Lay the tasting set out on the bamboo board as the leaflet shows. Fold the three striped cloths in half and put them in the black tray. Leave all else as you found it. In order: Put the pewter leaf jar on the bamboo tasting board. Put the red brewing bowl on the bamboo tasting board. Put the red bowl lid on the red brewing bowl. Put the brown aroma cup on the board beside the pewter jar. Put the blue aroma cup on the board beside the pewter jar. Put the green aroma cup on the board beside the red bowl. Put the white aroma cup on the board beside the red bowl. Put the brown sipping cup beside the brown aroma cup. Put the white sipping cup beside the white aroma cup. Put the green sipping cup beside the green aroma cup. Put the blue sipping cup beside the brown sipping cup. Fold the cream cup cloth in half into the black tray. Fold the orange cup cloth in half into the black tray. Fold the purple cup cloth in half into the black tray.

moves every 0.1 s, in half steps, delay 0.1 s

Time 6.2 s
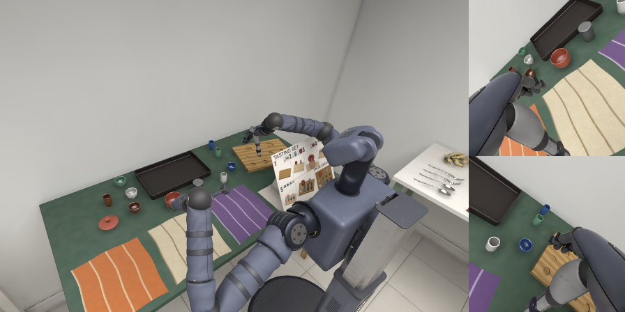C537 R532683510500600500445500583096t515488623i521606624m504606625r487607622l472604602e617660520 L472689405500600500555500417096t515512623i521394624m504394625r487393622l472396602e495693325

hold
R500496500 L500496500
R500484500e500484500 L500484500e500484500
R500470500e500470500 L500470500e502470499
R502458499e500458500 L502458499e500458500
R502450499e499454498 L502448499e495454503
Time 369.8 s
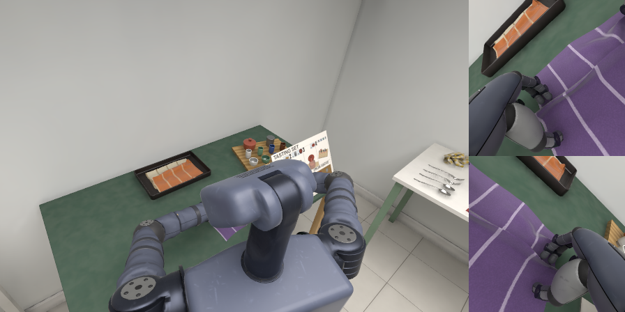C537 R527740482497600504435495576039t515519624i523573626m506574626r490540566l479539559e601654420 L490740451499600502558503419052t515487624i524420625m506420625r490460566l479461560e445678376

R502512499 L500506500
Rt500501501 L500504500
hold
hold
Rt500501500
Rt500506500i500494500m500495500 Lt500496500i500505500m500505500
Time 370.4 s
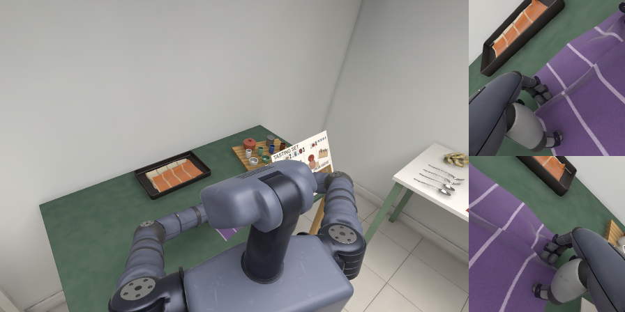C537 R527740482497600504435495576038t515520625i523573626m506574626r490540566l479539559e600654420 L490740450499600502558503419051t515486624i524420625m506420625r490460566l479461560e445678376

hold
Rt500506500i500494500m500494500 Lt500496500i500505500m500505500
Rt500502500i500494500m500494500 Lt500496500i500505500m500505500
Ri500494500m500494500 Lt500495500
Rt500501499i500493499m500494499 Li500504500m500505500
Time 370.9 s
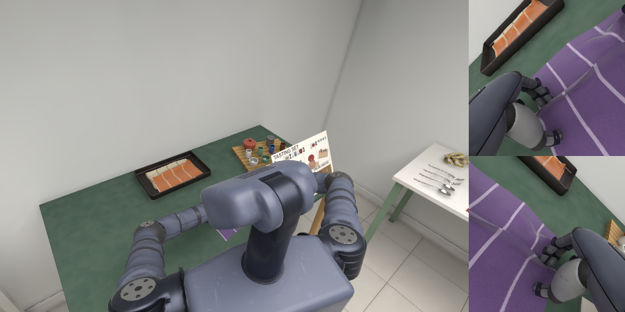C537 R527740482497600504435495576028t515521625i524565626m506565626r490540566l479539559e600654420 L491740450499600502558502418042t515484625i524427625m506427625r490460566l479461560e445678376

Ri500493499m500494499 Lt500494500i500504500m500504500
Ri500494500m500495500 Li500504500m500504500
Ri500496500m500496500 Lt500493499i500504500m500504500
Ri500495500m500496500 Lt500498499i500504500m500504500
Ri500495500m500495500 Li500504500m500504500
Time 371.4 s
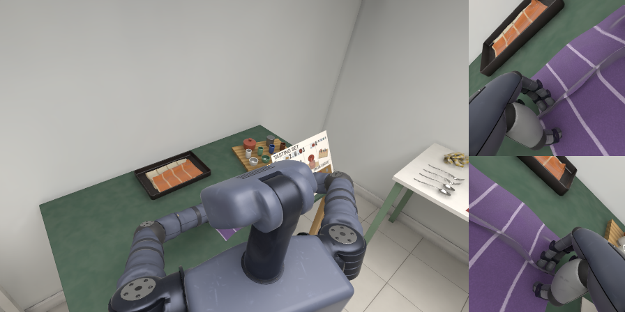C537 R527740482497600504435495576020t515521624i524555625m506557625r490540566l479539559e600654420 L491740450499600502558502418033t515481625i524434625m506434625r490460566l479461560e445678376

Ri500495500m500495500 Li500504500m500504500
Ri500494499m500495500 Li500504500m500505500
Ri500495499m500495500 Li500505500m500505500
Rm500495500 Li500505500m500505500
Rt501513499i498496499m500496498 Li500505500m500505500
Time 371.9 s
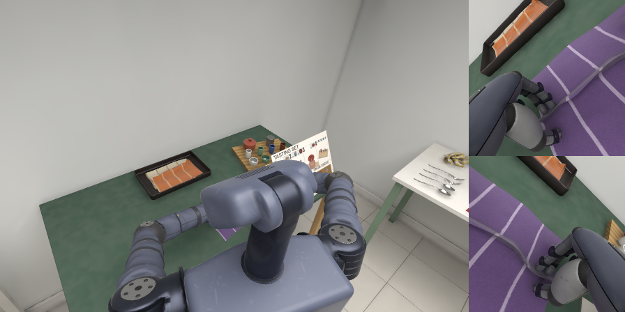C537 R527740482497600504435495576013t515521624i524548625m506550625r490540566l479539559e600654420 L490740450499600502558502419027t515482624i524440625m506441625r490460566l479461560e445678376

Rt502528493i496489496m499490494r500501498l500500498 Li500505500m500505500
Rt504542485i494484492m498485490r500500497l501500497 Li500505500m500505500
Rt505539483i494485492m497485491 Li500505500m500505500
Rt505537483r500500497l501501497 Li500506500m500505500
Rt505537483r500500497 Li500506499m500505500
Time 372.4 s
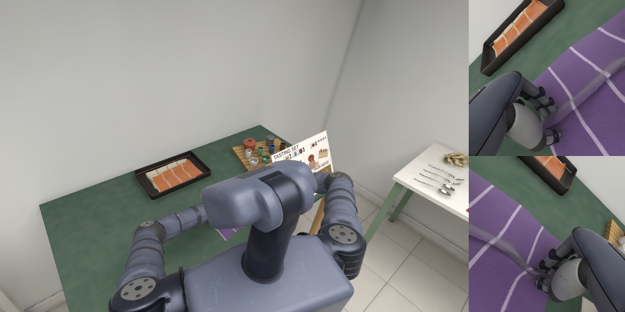C537 R527740482497600504435495576000t515530624i522542623m506543623r491540563l479539556e600654420 L490740450499600502558503419019t515482624i524448626m506448626r490460566l479461560e445678376

Rt505538483m498486491l500500498 Lt500493500i499502499m500502499
Ri494487493r500500497l500500498 Lt501477496i497508497m499508495r500499498l500500498
Rl500500498 Lt503464489i495514493m498514490r500500497
Rt505538482r499501497l500501498 Lt504462484i495517491m498517489l500500497
Lt504467485i494516491m498517490r500500497
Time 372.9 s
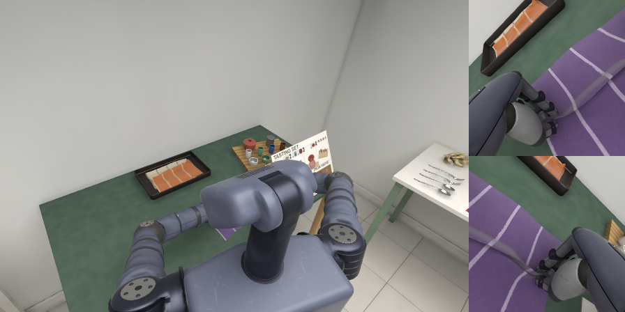C537 R527740482497600504435495576000t515531624i523543623m506543623r491540558l479540553e600654420 L490740450499600502558503419000t516469623i523455624m506454623r491460564l479461558e445678376

Rl500501499 Lr500500497l501499497
Rr500501499l500501499 Lt504467485r500500497
Lt504466484r500500497l500499498
Rr500502499 Lr500500497l500500498
Lt503466484l500500498
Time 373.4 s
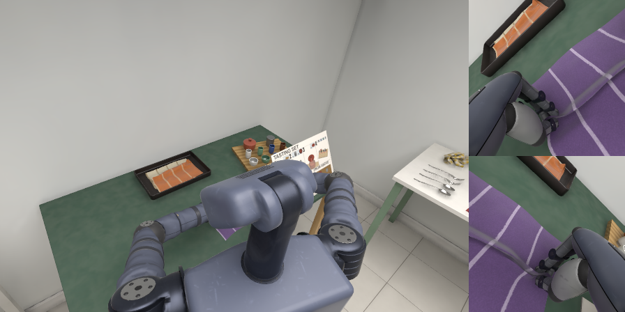C537 R527740482497600504435495576000t515531624i523543623m506543623r490542556l478542551e600654420 L490740451499600502558503419000t516467623i523455624m506455624r491460559l479460554e445678376

Lr499499498l500499498
R500506500 L500502500
R500502500 L500498500l500499499
R500498500 L500494500t503466484r500499499l500499499
R500492500 L502490499
R502488499 L502486499t503466484r500498499
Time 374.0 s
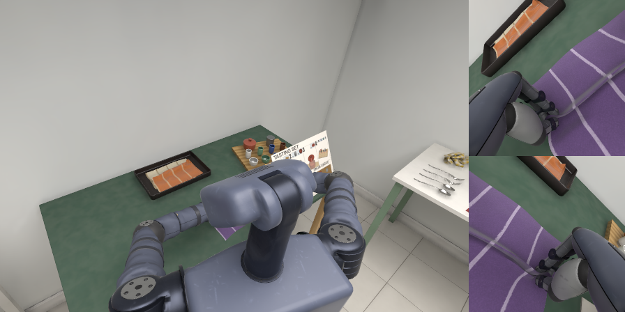C537 R527740482497600504435495576000t515531624i523543623m506544623r490543556l478542551e600654420 L490739451499600502558502419000t517466623i524454624m506457623r490459557l478458551e445678376

R502484499t505538482 L500484500m498513491e497486507
R500484500 L498484501
R498484501499500498500 L500484500
R500486500 L500486500t502466484
R500486500 L500484500
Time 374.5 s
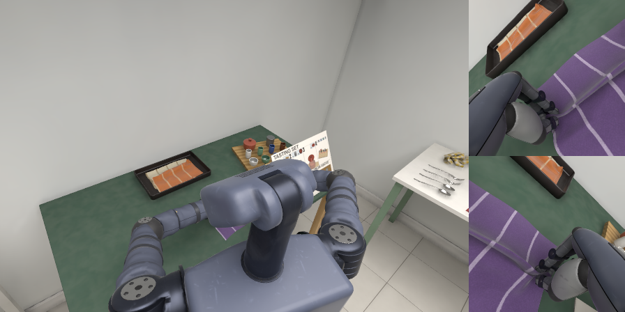C537 R527736482497600504435495576000t515531624i523543623m506544623r490543556l478542551e602652420 L490735450499600502558503419000t518466623i524454624m505460622r490457556l478458551e444676377

R500484500 L500484500497500499500
R500484500497500499500 L500486500
L500492500500500500500
hold
hold
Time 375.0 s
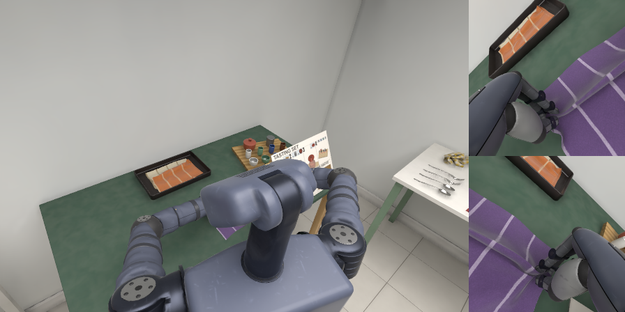C537 R527733482498600502435497576000t515531624i523543623m506544623r490543556l478542551e602650420 L490732451499600501558502418000t518465623i524453625m505459622r490457556l478458551e443674378

hold
hold
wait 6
R500490500 L500490500
R500480500 L500480500
R499474498 L500476500
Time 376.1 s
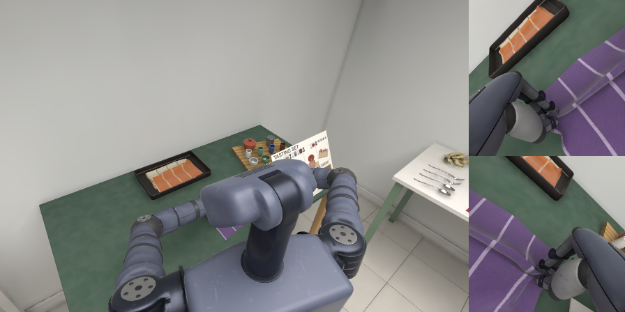C537 R527732482498600502435497576000t515532624i523543623m506544624r490543556l478542551e602650420 L490731451499600501558502419000t518465623i524453625m505459622r490457556l478458551e443674378

R499476498 L499476498
R500478500 L497476499
R500478500 L500478500
R500476500 L501478502
R500476500 L500476500
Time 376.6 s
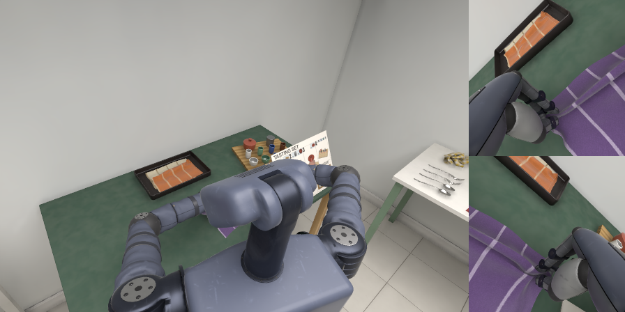C537 R527726482498600502435497576000t515532624i523543623m506544624r490543556l478542551e604647420 L490725451499600501558502419000t518465623i524453625m505459622r490457556l478458551e442672379

R501474497 L499474498
R499470496 L499472496
R498468494 L499470496e491480504
R498470494500502500500 L498468497500502500500
R499470496 L498470497
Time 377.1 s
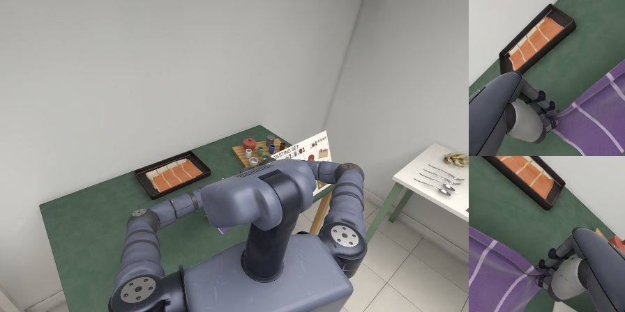C537 R527718481498600502435497576000t515532624i523543623m506544624r490543556l478542551e606643419 L490718450499600501558502419000t518465623i524453625m505459622r490457556l478458551e441668380

R499470496 L497472495
R499472491500502500500 L496472493500502500500
R498474489 L497474492
R498476487500502500500 L496476491500502500500
R498476487500504500500 L496476491500502500500
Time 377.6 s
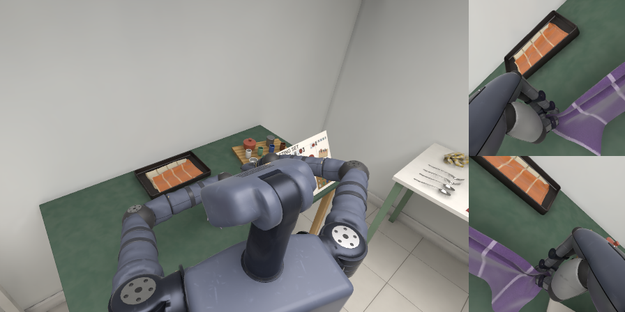C537 R527711479498600503436497577000t515532624i523543623m506544624r490543556l478542551e608640418 L489710449499600502556502417000t518465623i524453625m505459622r490457556l478458551e438665380

R497476488 L496476493500504500500
R497476488500502500500 L494476492
R497480485500504500500 L494480487500504500500
R497484481500504500500 L493486486498504501500
R497486478500504500500 L493488486498504501500
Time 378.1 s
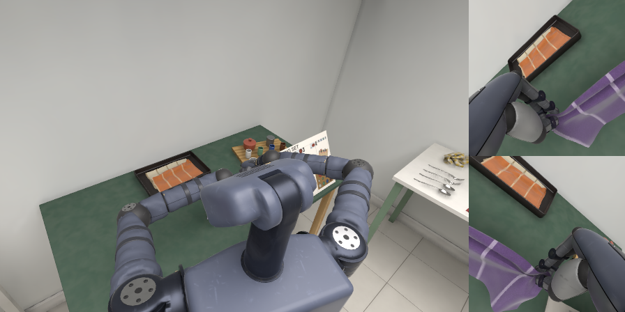C537 R526704475498600503439496579000t515532624i523543623m506544624r490543556l478542551e610637417 L488704446499600502554502416000t518465623i524453625m505460622r490457556l478458551e435663379

R496488476500506500500e505486497 L493486486500504500500
R496488476e505488497 L492486484500506500500
R496486479500504500500 L492486484500506500500
R497488478499506498500 L492486484500504500500
R497486478500506500500 L492488484500504500500
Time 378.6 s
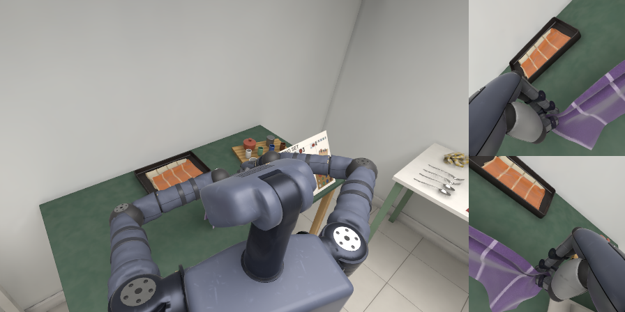C537 R525701469498600503442496582000t515532624i523543623m506544624r490543556l478542551e612635416 L486700442499600501550502413000t518465623i524453625m505460622r490457556l478458551e430662377

R497490478500504500500 L492492484500506500500
R497494478500504500500 L493494486499506498500e480492492
R494494477500504500500 L492494484499504498500
R494494477500506500500 L492494484500504500500
R496496476500506500500 L492496484500506500500t502467483
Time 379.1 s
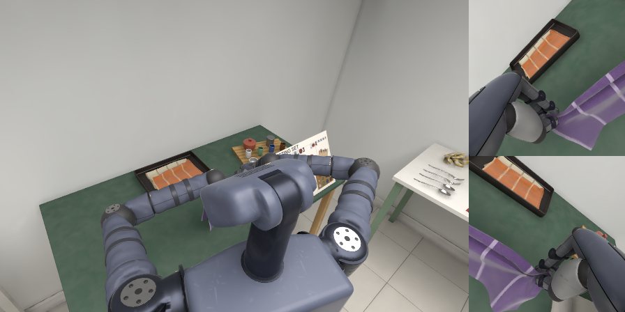C537 R524698463498600503446496584000t515532624i523543623m506544624r490543556l478542551e613634415 L484698438500600501546502411000t518465623i524453625m505460622r490457556l478458551e425660375

R496496476500504500500 L492496484500506500500
R496496476498504501500 L492496484500504500500
R497496478499506498500 L492496484498504501500
R497494478499506498500 L493496483498506501500
R496494479500504500500 L493496486500506500500
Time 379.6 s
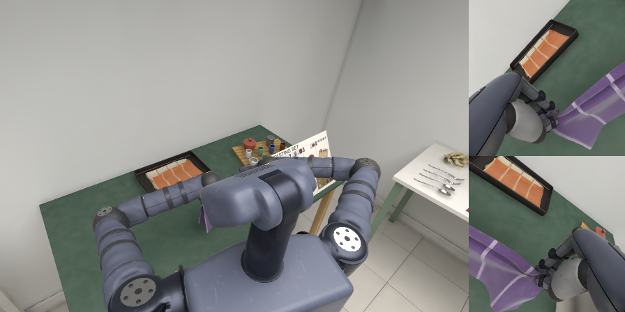C537 R523697457498600503451496587000t515532624i523543623m506544624r490543556l478542551e614634415 L481696433499600501542502409000t518465623i524453625m505460622r490457556l478458551e421660373

R498498487 L494498492
L498498497
R500500500
hold
hold
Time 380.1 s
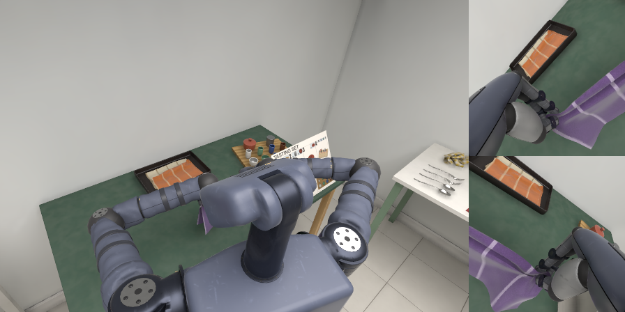C537 R523697454499600503452496588000t515532624i523543623m506544624r490543556l478542551e614634415 L480696431499600501539502408000t518465623i524453625m505460622r490457556l478458551e419660371

hold
hold
R497500499
hold
hold
hold
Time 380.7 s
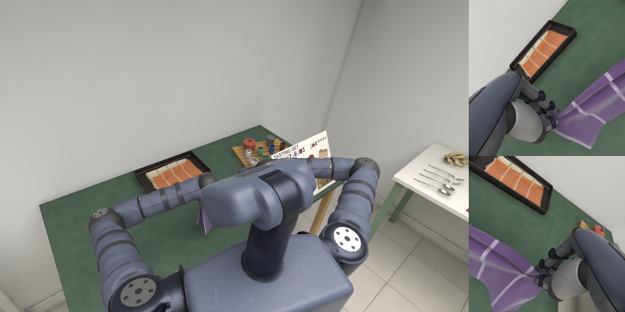C537 R522697454499600503452496588000t515532624i523543623m506544624r490543556l478542551e613634415 L480696431499600501539502408000t518465623i524453625m505460622r490457556l478458551e419660371

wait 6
B503500502
B512500505
B525500510
B537501515
B547501520
